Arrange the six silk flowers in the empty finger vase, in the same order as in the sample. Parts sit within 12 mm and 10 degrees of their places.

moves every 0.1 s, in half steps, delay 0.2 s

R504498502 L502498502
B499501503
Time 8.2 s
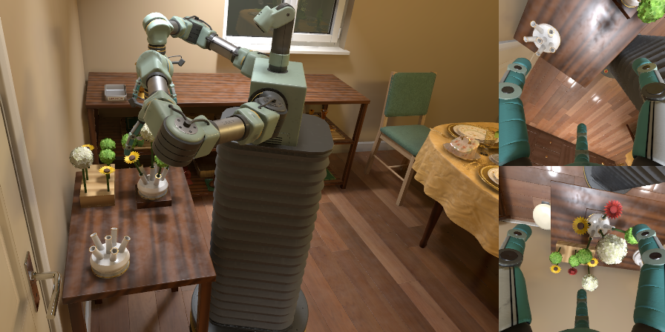C529 R425634603500600500494500400142t500418647i571541647m429541647e448587668 L442640512500600500506500600142t500582647i571459647m429459647e468600450

B498504511
B495507523
B492511534
B490514545
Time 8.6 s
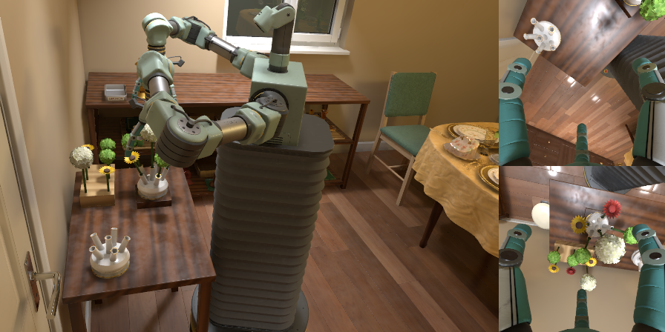C529 R425634599500600500497500400142t500418647i571541647m429541647e446587664 L444640508500600500503500600142t500582647i571459647m429459647e473600446

B488517554
B486519562
B484522568
L504496502 B483523574
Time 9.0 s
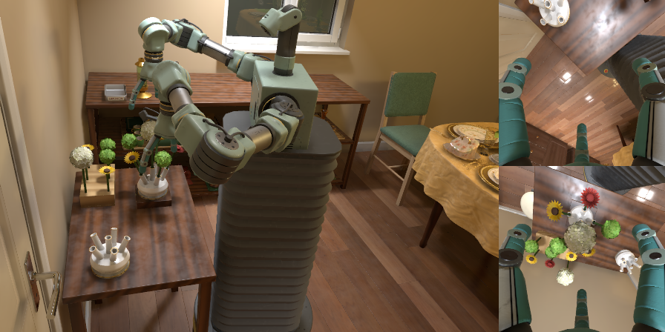C529 R428634574500600500512500401142t500418647i571541647m429541647e439587642 L461640487500600500488500599142t500582647i571459647m429459647e499600431

B481524578
B481524580
B481524579
B482524578
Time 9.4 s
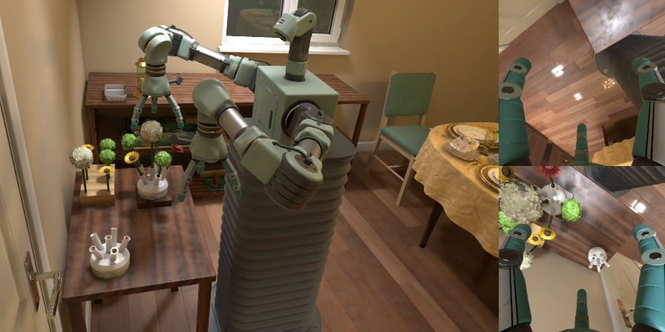C529 R437634543500600500532500405142t500418647i571541647m429541647e434587617 L487640465500600500468500595142t500582647i571459647m429459647e529600419

B482523575
B484522569
B486520563
B488517555
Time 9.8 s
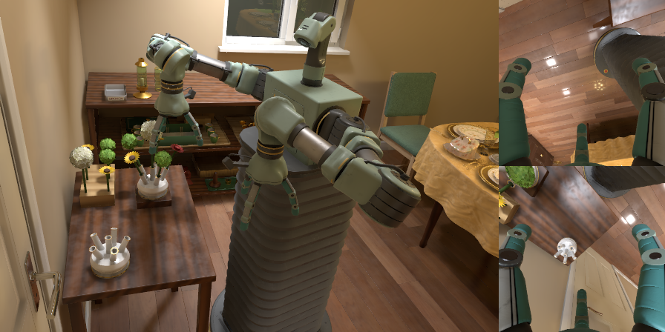C529 R455634512500600500553500415142t500418647i571541647m429541647e435587583 L521640447500600500447500585142t500582647i571459647m429459647e573600412

B489514546
B492511535
R498498506 B495508525
B497504513
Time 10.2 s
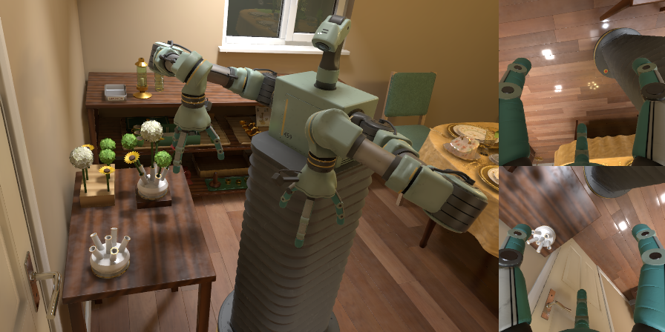C529 R472634492500600500566500425142t500418647i571541647m429541647e442588555 L548640439500600500434500575142t500582647i571459647m429459647e610600414

hold
L498498504
hold
hold
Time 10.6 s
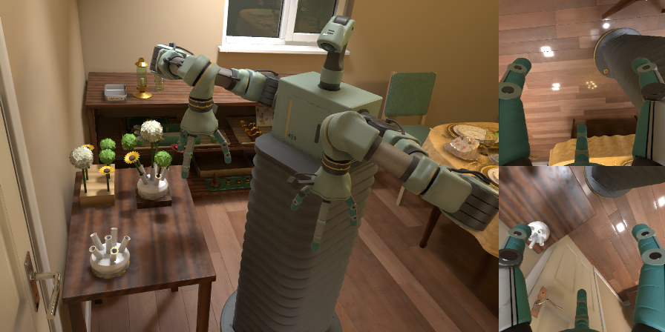C529 R474634490500600500568500426142t500418647i571541647m429541647e443588552 L552640439500600500432500574142t500582647i571459647m429459647e614600414

hold
R495502518t500504500i497498500m503498500
R479510534t500512500i490494500m510494500
R457518561i490494500m510494500
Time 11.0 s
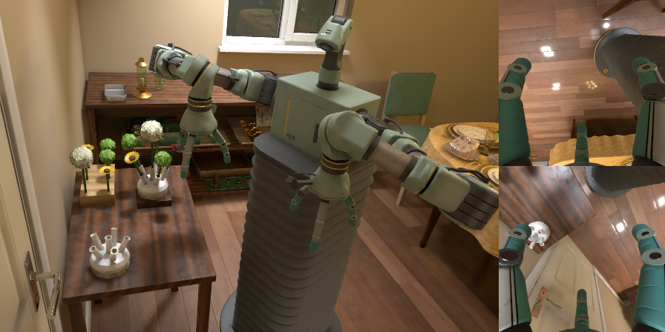C529 R474634490500600500568500426142t500418647i571541647m429541647e443587552 L552640439500600500432500574142t500582647i571459647m429459647e615600415

R437522581t500510499i491495499m509495499
R422520598t500506500i491495500m509495500
R411518607t500505500i490495500m510495500
R407514611t500505500i490494500m510494500
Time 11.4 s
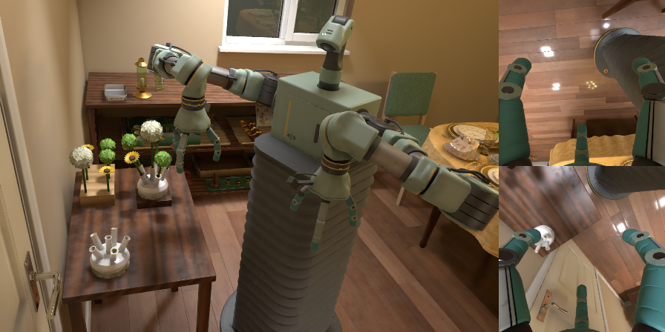C529 R467637498500600500568500426120t500432647i559534647m441534647e440589560 L552640439500600500432500574142t500582647i571459647m429459647e615600414

R402510612t500506500i490494500m510494500
R400508612t500508500i490494500m510494500
R398506612t500508500i496498500m504498500
R397504610t500509500i496498500m504498500
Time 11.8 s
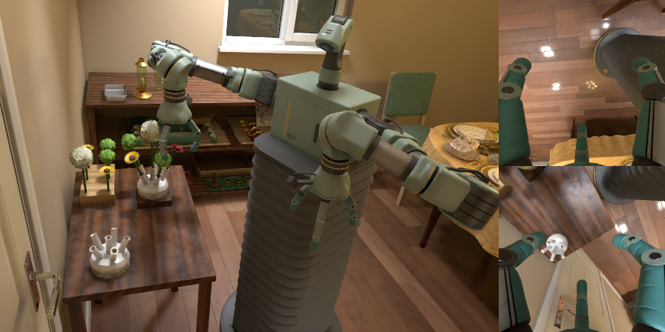C529 R453639515500600500568500426097t500439647i547527647m453527647e436592580 L552640439500600500432500574142t500582647i571459647m429459647e615600415

R397504610t500508500
R397506610t500499500i495497499m505497499
R399506608498498502500t500509499i484490497m516490497
R399506608494494502500t500503500i497498500m503498500
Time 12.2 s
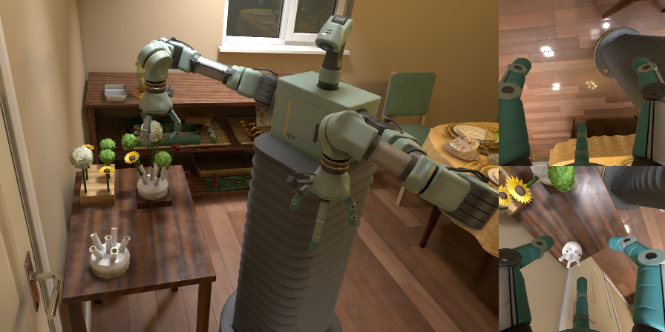C529 R434640534501600500568499426082t500449647i541524647m459524647e438594604 L552640439500600500432500574142t500582647i571459647m429459647e615600414

R399508610492492503500t500514498i490494498m510494498
R399510610492492503500t500499500i509505501m491505501
R399512610490492503500
R399514610490490503500
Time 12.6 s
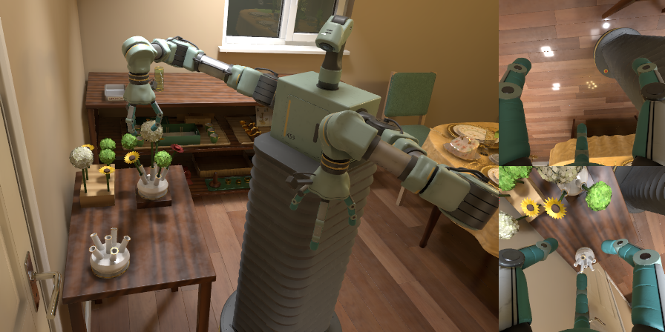C529 R418642551500600496570497429062t500458646i533519645m467519645e442598618 L552640439500600500432500574142t500582647i571459647m429459647e615600414

R401516610490490503500
R403520610490488505500
R405526611488488505500
R407534611488488505500
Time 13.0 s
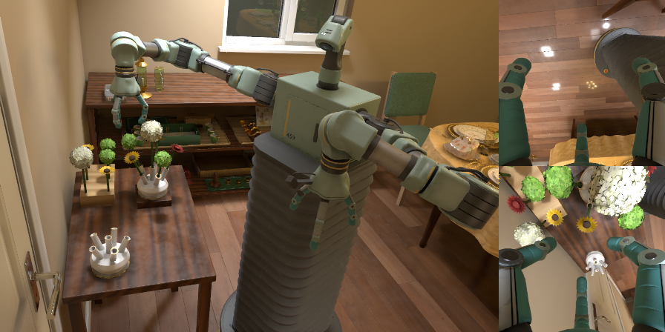C529 R402645568499599490574494433079t500452646i541524646m459524646e446602627 L551640439500600500432500574142t500582647i571459647m429459647e615600414

R411544609488490503500
R419560606488490503500
R428576598490490503500
R445598586490490505500
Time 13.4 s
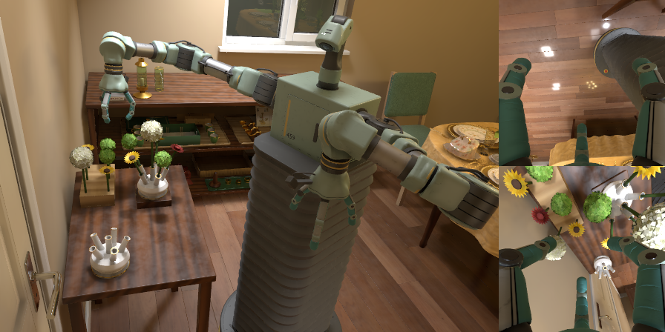C529 R389650582499599484577490437080t500452646i542524646m458524646e447604631 L551640439500600500432500574142t500582647i571459647m429459647e615600414

R460612569490490505500
R478618544492492505500
R490614523492494503500
R500596506e495524494
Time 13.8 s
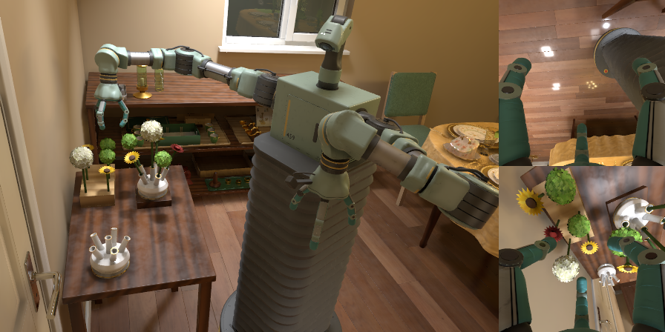C529 R380666595499597478581488443080t500452646i542524646m458524646e448609632 L551640439500600500432500574142t500582647i571459647m429459647e615600414

R502572496496498502500e495516492
R504544494498498502500
hold
hold
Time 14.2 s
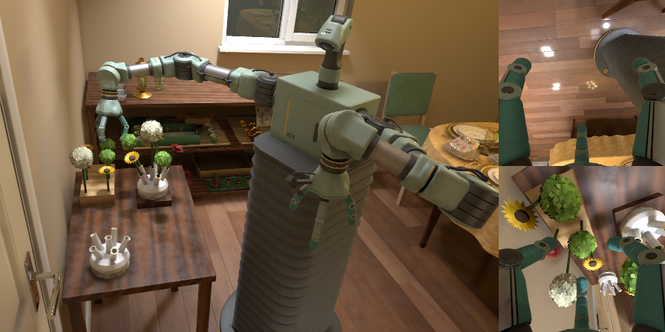C529 R379681596498597475582487445080t500452646i542524646m458524646e447613632 L551640439500600500432500574142t500582647i571459647m429459647e615600414

hold
hold
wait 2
R504494498
R504492498
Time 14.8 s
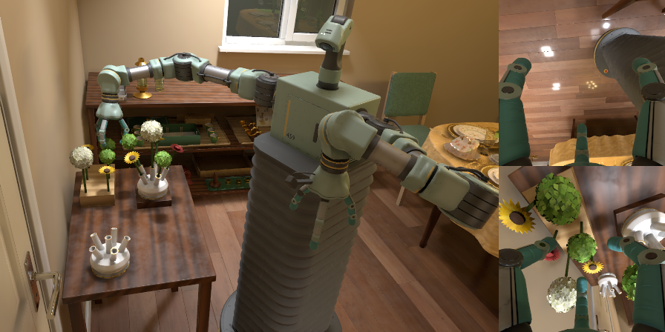C529 R379683596498597474583487445080t500452646i542524646m458524646e447614632 L551640439500600500432500574142t500582647i571459647m429459647e615600414

hold
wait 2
R505506488t500502500i498499500m502499500
R504516476t500505500i496498500m504498500
R504528470
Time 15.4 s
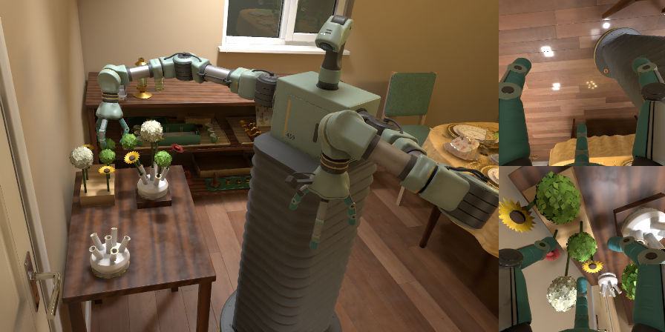C529 R379683596498597474583487445080t500452646i542524646m458524646e447614632 L551640439500600500432500574142t500582647i571459647m429459647e615600414

R502534472t500505500i496498500m504498500
R502544476t500505500i496498500m504498500
R504550480t500505500i496498500m504498500
R503550484t500505500i496498500m504498500
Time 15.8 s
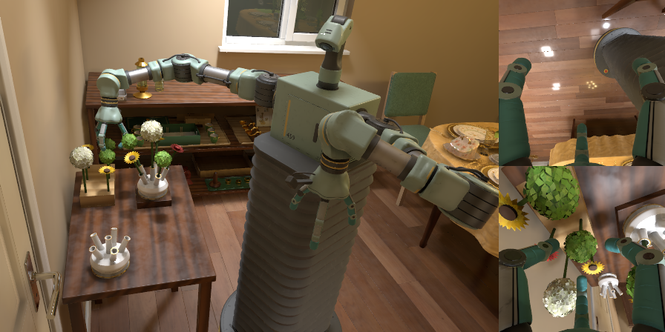C529 R379687592498597474583487445070t500458646i538522646m462522646e446616629 L551640439500600500432500574142t500582647i571459647m429459647e615600414

R503542488t500505500i496498500m504498500
R503526492t500505500i496498500m504498500
Rt500505500i496498500m504498500
Rt500499500i496498500m504498500
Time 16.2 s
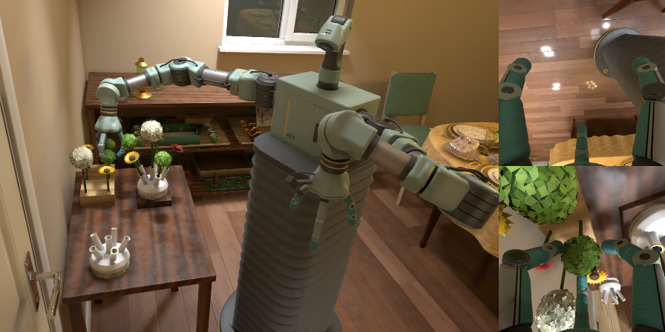C529 R379695590498597474583487445061t500463646i534520646m466520646e445618627 L551640439500600500432500574142t500582647i571459647m429459647e615600414

Ri501500500m504498500
Ri501500500m504498500
Rm504497500
Rm504497500
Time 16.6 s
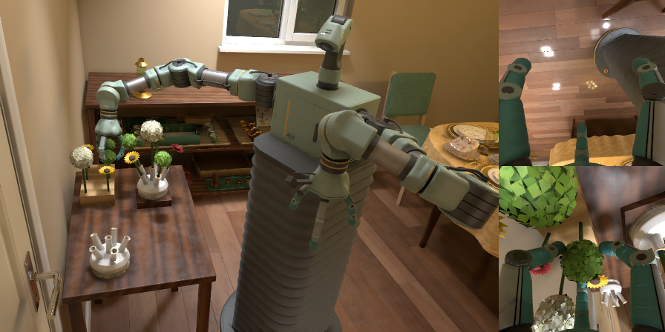C529 R379696589498597474583487445054t500464647i531518647m471517646e445619626 L551640439500600500432500574142t500582647i571459647m429459647e615600414

Rm504497500
Rt500503499i497498499m502499499
Rt500505499i494497499m504497498
Rm504498498
Rm504497499
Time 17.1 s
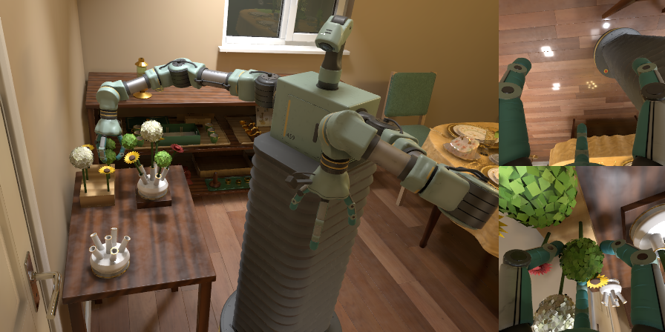C529 R379696589498597474583487445052t500464646i531518646m475515646e445619626 L551640439500600500432500574142t500582647i571459647m429459647e615600414

R504494500t500504499i495497499
R504478500
R502458500
R502428500
R504402496
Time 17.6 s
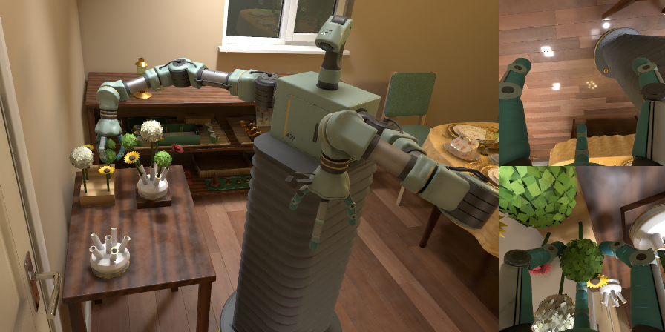C529 R379696589498597474583487445051t500465646i530518646m475514646e445618627 L551640439500600500432500574142t500582647i571459647m429459647e615600414

R509380487502502502500
R514370477504502504500
R519366459506504504500
R525370444507504507500i496496499
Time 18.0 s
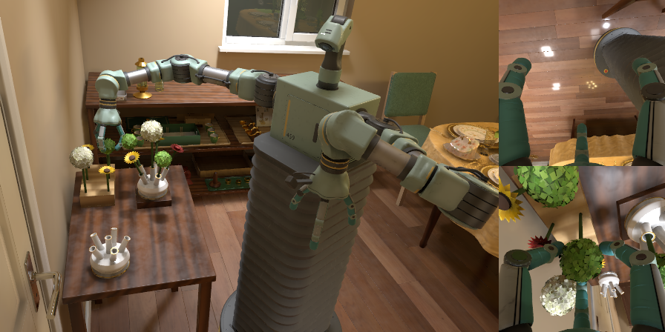C529 R379683589498597474583487445050t500465646i530518646m475514646e446614629 L551640439500600500432500574142t500582647i571459647m429459647e615600414

R532376428507506507500
R535384415507506507500e490458475
R540396403509506507500e485452463
R545408393509506507500e478456450
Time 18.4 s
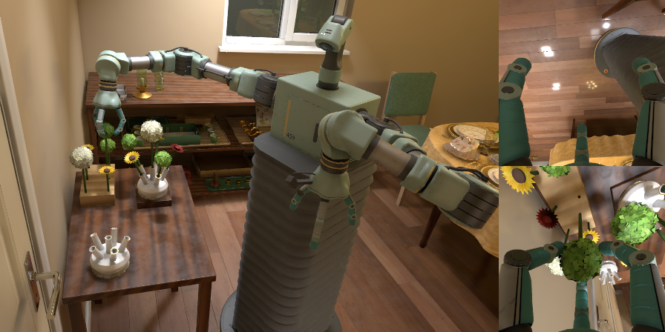C529 R383661580494597478581492443050t500465646i530517646m475514646e446607630 L551640439500600500432500574142t500582647i571459647m429459647e615600414

R548424386509506507500e475460440
R550442376509506509500e474466432
R551462370509506509500e471464417
R553480366509506509500e471472411
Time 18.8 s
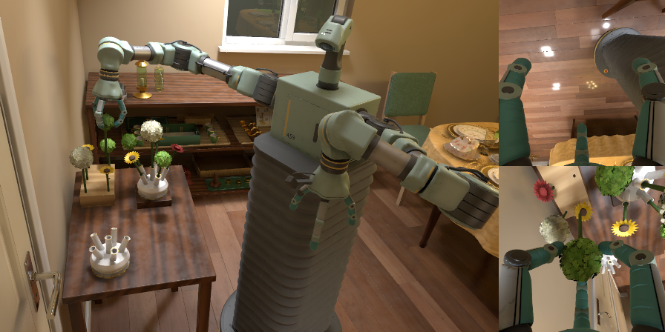C529 R388649565490598483580498440050t500465646i530517646m475514646e444602624 L551640439500600500432500574142t500582647i571459647m429459647e615600414

R553496364509506509500
R555506364509506509500
R555516364509506509500
R555524366509506509500
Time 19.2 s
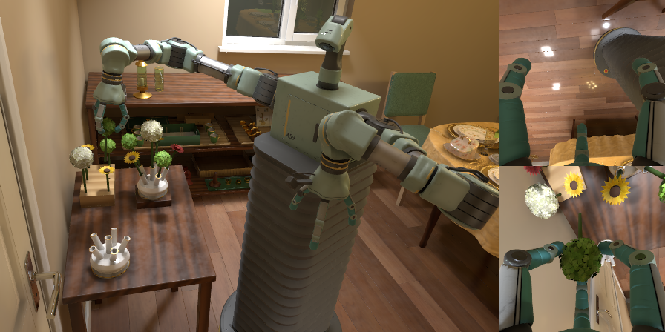C529 R395645545485598489578505437050t500465646i530517646m475514646e440597612 L551640439500600500432500574142t500582647i571459647m429459647e615600414

R555530368509508509500
R553534368509508509500
R555536370509506509500
R555538370507506509500
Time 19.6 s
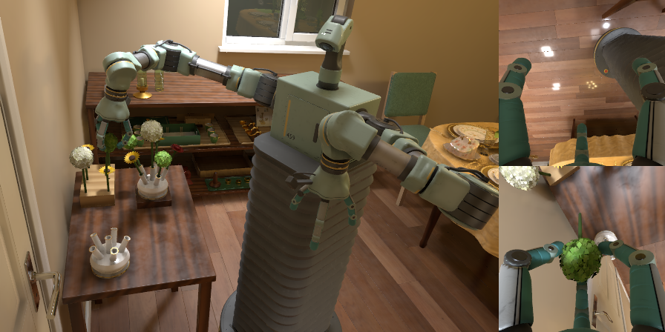C529 R404649521479598496575513435049t500465646i530517646m475514646e436596589 L551640439500600500432500574142t500582647i571459647m429459647e615600414

R555538372507506509500
R555538372507506509500
R555538372507506507500
R555540372507504507500
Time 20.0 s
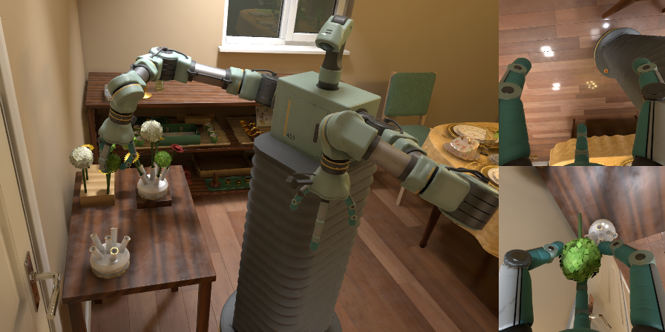C529 R411654503475597501572519433049t500465646i530517646m475514646e436597573 L552640439500600500432500574142t500582647i571459647m429459647e615600414

R555542374505504506500
R554542376
R550540386502502504500
R546540399t500504499i498497499m503497498
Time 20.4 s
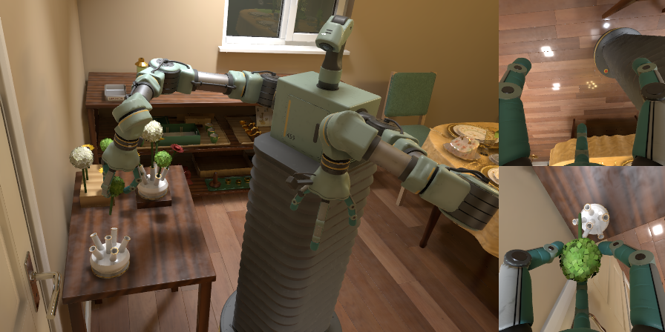C529 R420662480472596506569525432049t500465646i530517646m475514646e443601545 L552640439500600500432500574142t500582647i571459647m429459647e615600415

R536536423
R527532444
R515520469
hold
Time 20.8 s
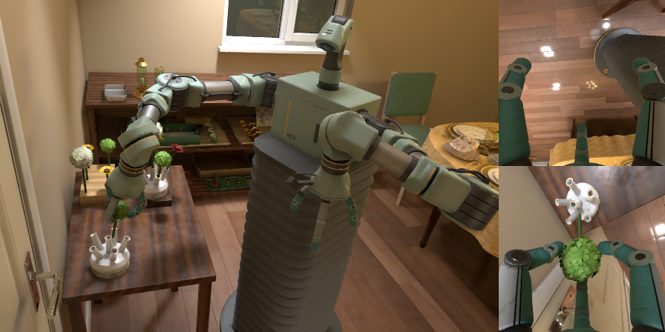C529 R426668466471595507568526432049t500465646i530517646m476514646e450604532 L552640438500600500432500574142t500582647i571459647m429459647e615600415

R502502498
Rt500505499m502497500
hold
hold
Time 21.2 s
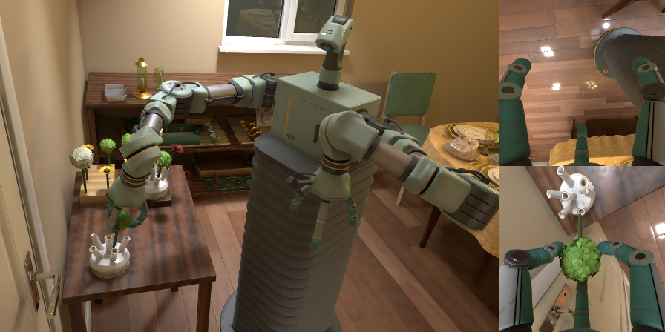C529 R427671461471595507568526432049t500465646i530517646m476514645e453607527 L552640439500600500432500574142t500582647i571459647m429459647e615600414

hold
hold
R499498508
hold
hold
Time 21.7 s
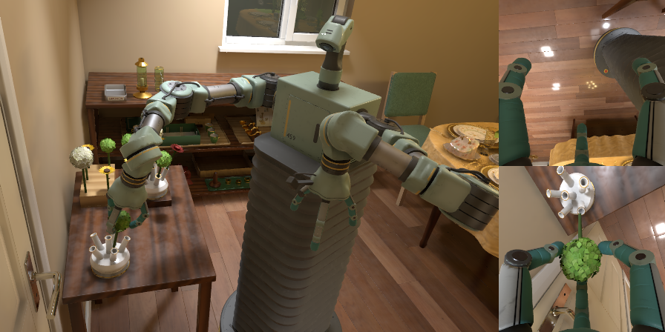C529 R427671461471595507568526432049t500465646i530517646m476514646e453607527 L552640439500600500432500574142t500582647i571459647m429459647e615600414

R500498506
hold
hold
R504504502
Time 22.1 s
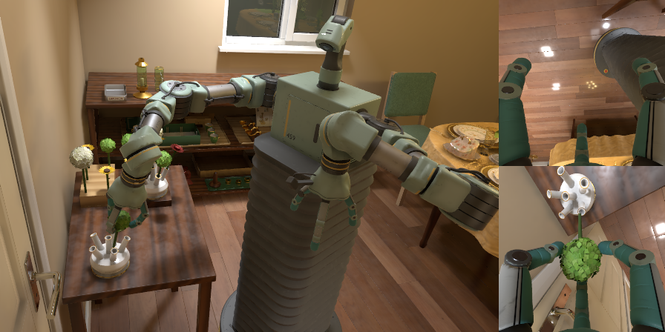C529 R427671462471595507568526432049t500465646i530517646m476514646e453607528 L552640439500600500432500574142t500582647i571459647m429459647e615600414

R506512502
R503520506
R499526510
R495534516
R491538517
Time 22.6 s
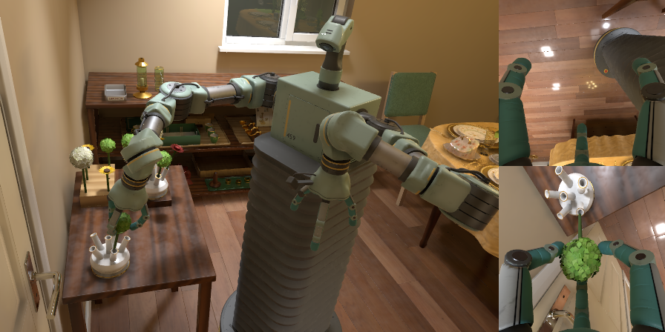C529 R427673462471595507568526432049t500465646i530517646m476514646e453608528 L552640439500600500432500574142t500582647i571459647m429459647e615600414

R488542521
R488544521
R490540519
R493534517
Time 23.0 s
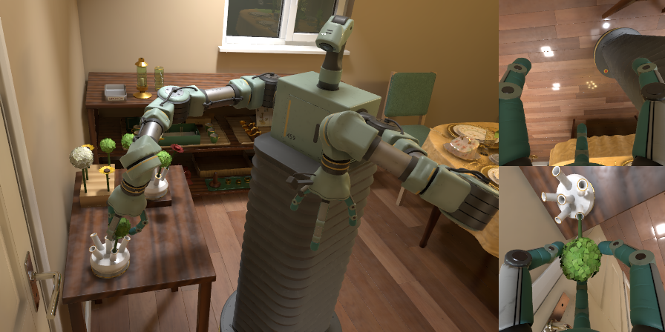C529 R426679464471595507568526431049t500465646i530517646m476514646e452612529 L552640439500600500432500574142t500582647i571459647m429459647e615600414

R495522514
hold
hold
hold
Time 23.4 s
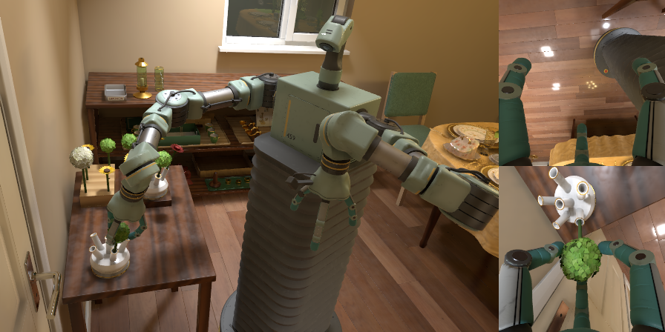C529 R425685466471595507568526432049t500465646i530517646m476514646e450615531 L552640439500600500432500574142t500582647i571459647m429459647e615600415

hold
R502496504t500502500i499499500m501498500
R502494502t500499500i499500500m501500500
R502492502t500498500i501501500m499501500
R504490502t500497500i503501500m497501500
R504490502t500497500i504502500m496502500
R506488500t500493500i507504500m489506500
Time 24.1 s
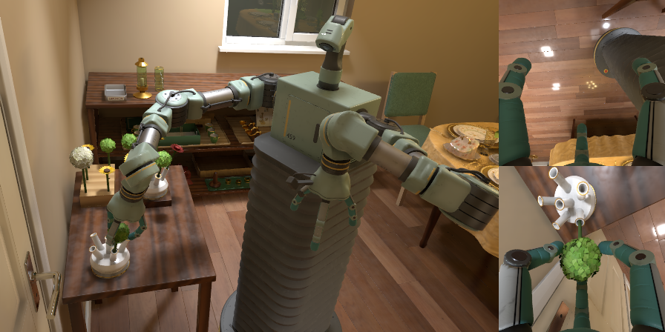C529 R425685466471595507568526431051t500463646i531517646m475515646e450615531 L552640439500600500432500574142t500582647i571459647m429459647e615600415

R510478499t500485500i513508500m482510500
R514466497t500482500i515509500m480512500
R512454505t500487500
R504448520502500500500t500494500
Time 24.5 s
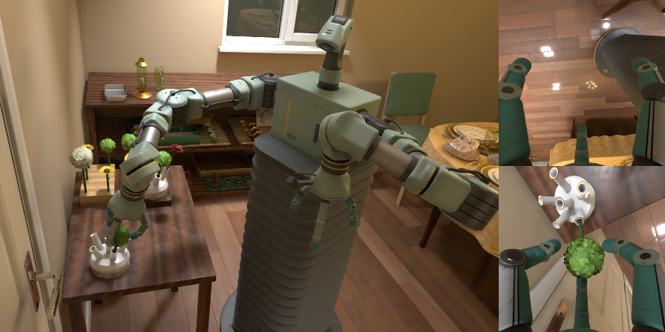C529 R426683465471595507568526432076t500452647i540523647m462522647e450614531 L552640439500600500432500574142t500582647i571459647m429459647e615600415

R488444547502496500500
R474444574502490500500i501501500
R460446599502484500500
R450450616504480500500
